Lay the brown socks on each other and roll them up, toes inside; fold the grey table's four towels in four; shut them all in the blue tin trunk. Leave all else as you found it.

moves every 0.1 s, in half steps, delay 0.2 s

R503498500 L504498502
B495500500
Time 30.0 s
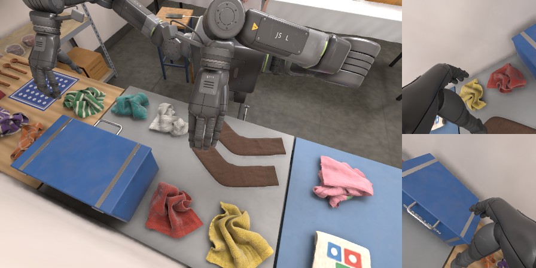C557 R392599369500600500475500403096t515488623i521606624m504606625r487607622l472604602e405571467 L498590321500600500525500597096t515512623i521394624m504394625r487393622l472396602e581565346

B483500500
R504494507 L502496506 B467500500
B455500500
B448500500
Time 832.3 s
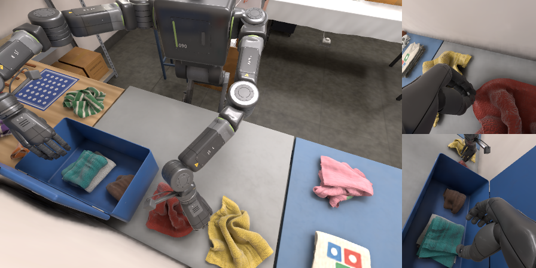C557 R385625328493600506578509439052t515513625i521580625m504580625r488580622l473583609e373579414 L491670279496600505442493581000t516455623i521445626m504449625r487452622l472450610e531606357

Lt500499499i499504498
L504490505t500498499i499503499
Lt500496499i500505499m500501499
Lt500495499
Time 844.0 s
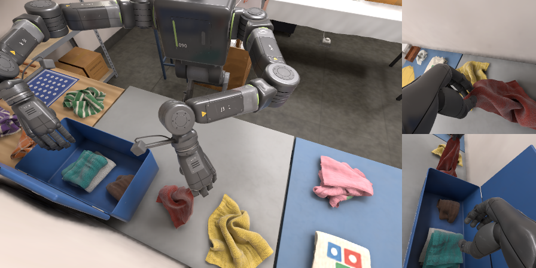C557 R394618331499600501567501426033t515523624i521571626m504572626r488572622l473574609e368576423 L492627296498600504452495588003t518458622i521440625m503441625r488446621l472444609e551588354

R529490509503510495500 L520438520498512504500
R531490508503510495500 L523438520498510504500
R531490508503510495500 L521436519500510506500
R531492508503510495500 L521438519500510506500
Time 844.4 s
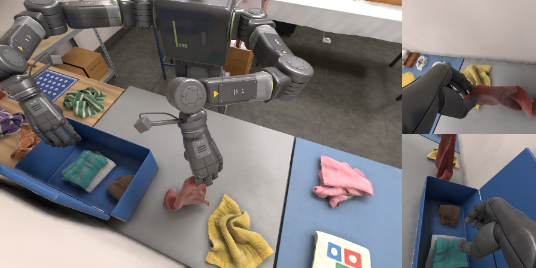C557 R401616332503600502561500420034t515523625i521571625m504572626r488572622l473574609e367575425 L496614301495600504460495591003t519458622i521440625m503441625r488446621l472444609e559581356

R532492509503510495500 L520436520497512505500
R529492509503510495500 L521438519497512505500
R529490509503510495500 L521436519498512504500
R529490509503510495500 L521438519500510506500e522474510
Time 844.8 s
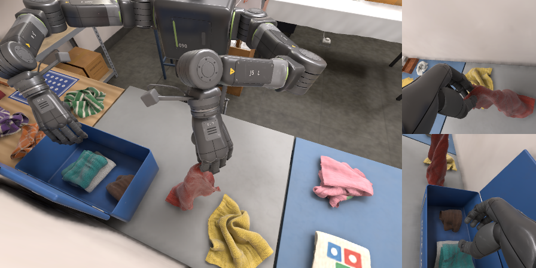C557 R407615334508600504555500416034t515522625i521571625m504572626r488572622l473574609e367574425 L500601304491600503467495594002t519458622i521440625m503441625r488446621l472444609e565577357

R532490509503510495500e503484503 L521438519500510506500e523472509
R533492508503508495500e513452502 L521438519500510506500
R533492508503508495500e521428506 L520440520498510504500
R525492508503508495500e526422506 L518446518498510504500
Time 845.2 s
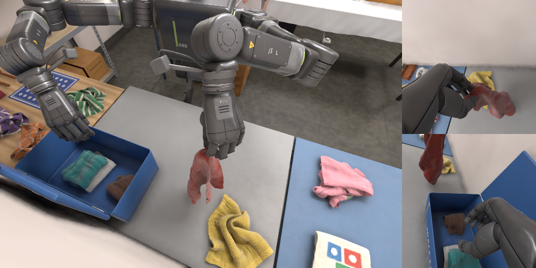C557 R413613336512599506549500413034t515522625i521571625m504572626r488572622l473574609e368569426 L503589308488599503475494597002t519458622i521440625m503442625r488446621l472444609e570572360

R517492507502508496500e520448504 L515458514498508504500
R510494505e513470502 L509472508
R504498505502502499500e506488500 L504486505
L500494503500502500500
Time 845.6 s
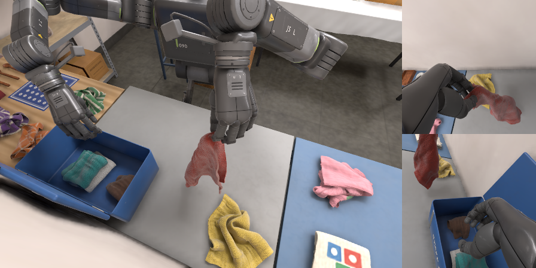C557 R417612337515599507544500410034t515522625i521571625m504572626r488572622l473574609e372557427 L507579310485599502481495598002t519458622i521440625m503442625r488446621l472444609e572569361

hold
hold
hold
hold
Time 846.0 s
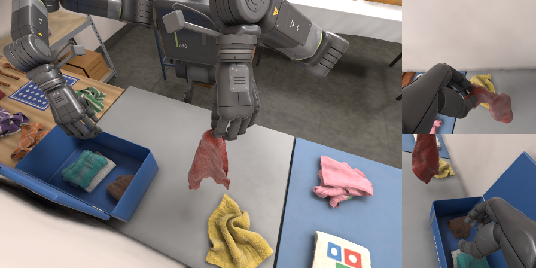C557 R417612337516598508544500410034t515522625i521571625m504572626r488572622l473574609e372557427 L506578311485599503482495598002t519458622i521440625m503442625r488446621l472444609e572569361

hold
R504498502
hold
hold
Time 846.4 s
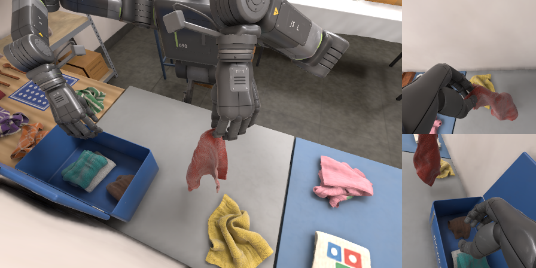C557 R418612337516598508544500410034t515522625i521571625m504572626r488572622l473574609e372557427 L507578311485599503482495598002t519458622i521440625m503442625r488446621l472444609e572569361

hold
hold
hold
B496500500
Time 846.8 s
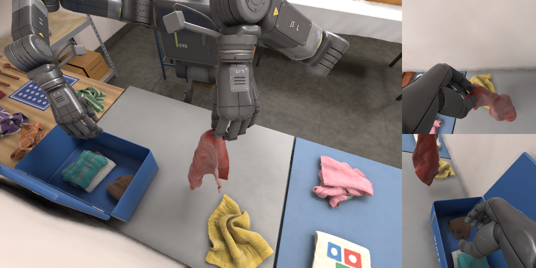C557 R418612337516598508544500410034t515522625i521571625m504572626r488572622l473574609e372557427 L507578311485599503482495598002t519458622i521440625m503442625r488446621l472444609e572569361

B485500500
B470501499
B456502499
B446502499
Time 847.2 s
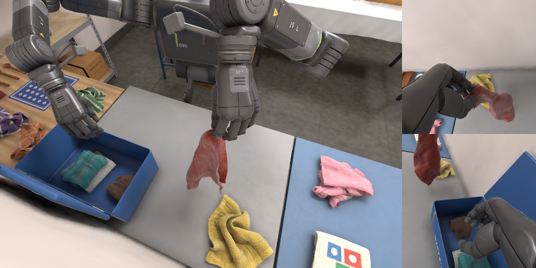C557 R418613338516598508544501410034t515522625i521571625m504572626r488572622l473574609e373557430 L507579312486599503482494598002t519458622i521440625m503442625r488446621l472444609e573569364

B442502499
R500498500 B442502498
B446502499
B455501499
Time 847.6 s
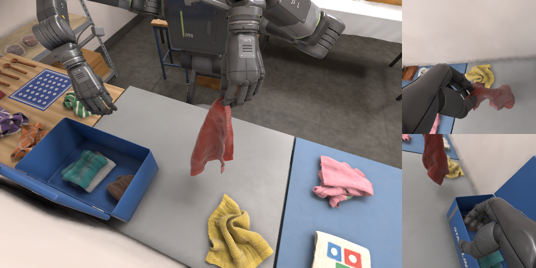C557 R425611362516598507543500410034t515522625i521571625m504572626r488572622l473574609e378556452 L513577335485599502482495598002t519458622i521440625m503442625r488446621l472444609e579568385

B468501499
B482501499
hold
hold
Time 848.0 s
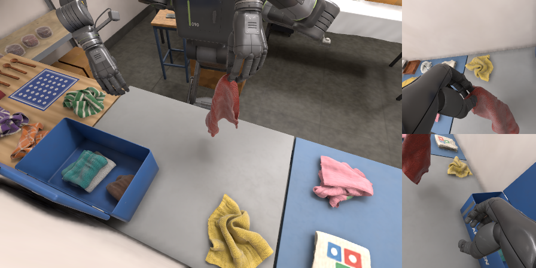C557 R430611382516599507543500410034t515522625i521571625m504572626r488572622l473574609e385557472 L518578355485599502482495598002t519458622i521440625m503442625r488446621l472444609e584569405

hold
hold
hold
hold
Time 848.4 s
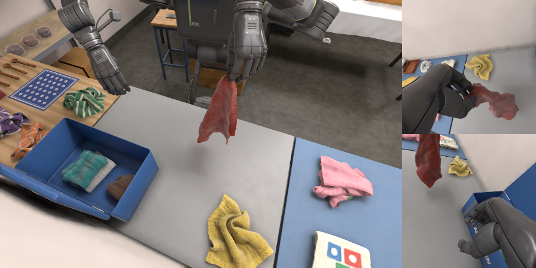C557 R429613380516598508543500410034t515522625i521571625m504572626r488572622l473574609e385557471 L518579353486599503482494598002t519458622i521440625m503442625r488446621l472444609e584569404

hold
L502500499
hold
hold
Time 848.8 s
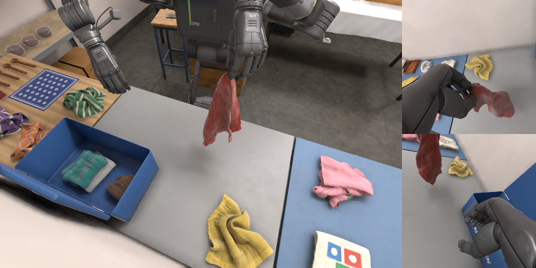C557 R430612382516598507543500410034t515522625i521571625m504572626r488572622l473574609e385557472 L518578355485599503482495598002t519458622i521440625m503442625r488446621l472444609e584568405

hold
hold
hold
R503498500
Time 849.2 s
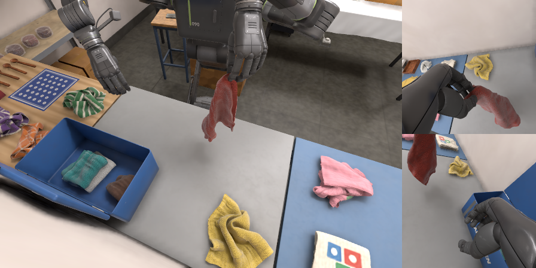C557 R430612381516598508543500410034t515522625i521571625m504572626r488572622l473574609e385557472 L518578354486599503482495598002t519458622i521440625m503442625r488446621l472444609e584569405

R513498500499498496500
R531498499495494488500
R551496498493490480500
R571492497488488471500e497522487
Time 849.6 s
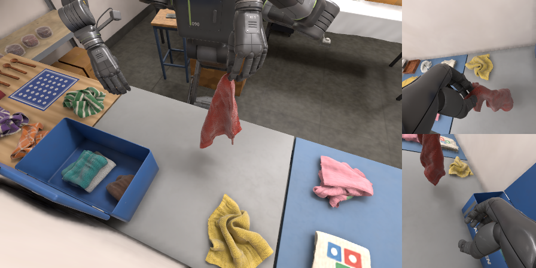C557 R431612381517598508543499410034t515522625i521571625m504572626r488572622l473574609e385557472 L518578354485599503482495598002t519458622i521440625m503442625r488446621l472444609e584569405

R587486497486486462500e495528485
R595478494483488456500e494536484
R600470493481492450500e491548484
R593462491481498445500e491554484
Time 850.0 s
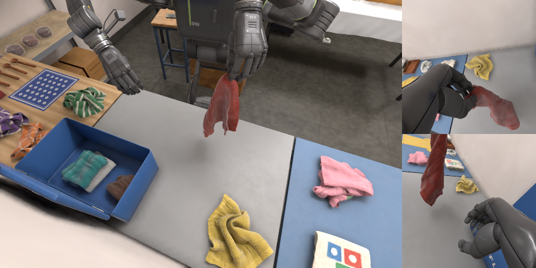C557 R444611380534594503549485414034t515522625i521571625m504572626r488572622l473574609e384561469 L518578354486599503482495598002t519458622i521440625m503442625r488446621l472444609e584569405

R582454490482506442500e491560484
R565452486484514442500e491566487
R548456482491522444500e492570488
R530468480498528449500e492570494
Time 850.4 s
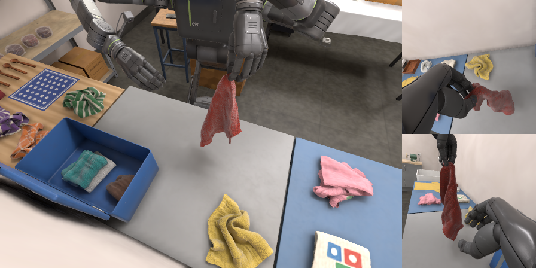C557 R464603378566575493540457419034t515522625i521571625m504572626r488572622l473574609e382571466 L518578354485599503482495598002t519458622i521440625m503442625r488446621l472444609e584569405

R511484480506534455500e493570498
R497504481516536463500e494572502
R488522486524534469500
R488538495530530477500e497566508
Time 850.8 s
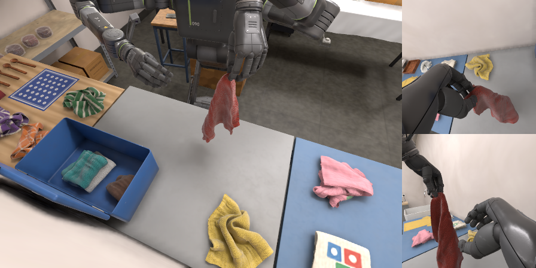C557 R472595373585548478508447416034t515522625i521571625m504572626r488572622l473574609e381584465 L518578354485599503482495598002t519458622i521440625m503442625r488446621l472444609e584569405

R488550505534524484500e498562510
R492558515538518489500e499556511
R495562525537512494500e499550514
R501558531534508497500e502538511
